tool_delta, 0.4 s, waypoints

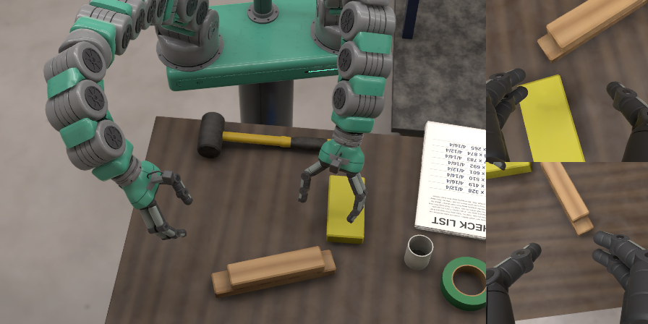R -169 1306 801, 56 82 -12, -22 0 -98, 60, tips 0 -39 145, 12 38 146, -12 38 146. L 130 1400 878, -24 83 -51, -91 0 42, 94, tips 0 56 146, 12 -55 146, -12 -55 147. Camera 1499, -3 82 58, 100 4 0

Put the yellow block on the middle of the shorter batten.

R500500500500500500501t500500499i500500500m500500500 L442480487521501470500t500500500i500500500m500499500
